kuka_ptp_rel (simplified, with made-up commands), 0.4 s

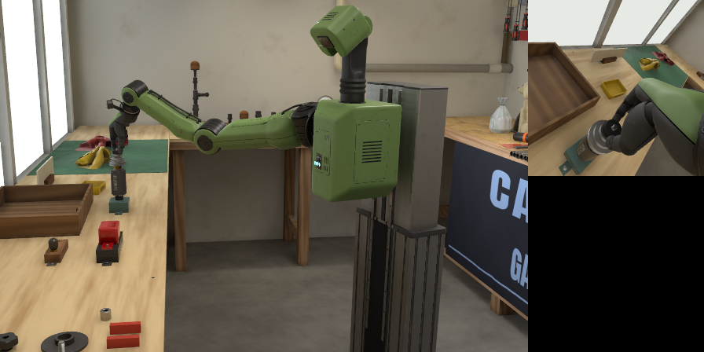R joints 66 51 49 -90 37, 526 -690 211, 6 1 -100, 20 -98 0, 13, tips 12 27 124, 16 66 125, 7 44 65, -10 41 57. Torso joints 659. Base. Camera 839 1279 565, -39 -90 -22, -92 39 1

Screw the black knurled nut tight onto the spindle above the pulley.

PTP_REL {A1 -2.49, A2 0.42, A3 3.24, A4 -1.85, A5 11.18}
GRIP(0.0)
SET_thumb({thumb_x 4.1, thumb_y 11.6, thumb_z -6.2})
SET_index({index_x 2.9, index_y -10.4, index_z -6.0})
SET_middle({middle_x 0.0, middle_y 1.0, middle_z -1.7})
SET_ring({ring_x 0.0, ring_y 1.1, ring_z -1.0})
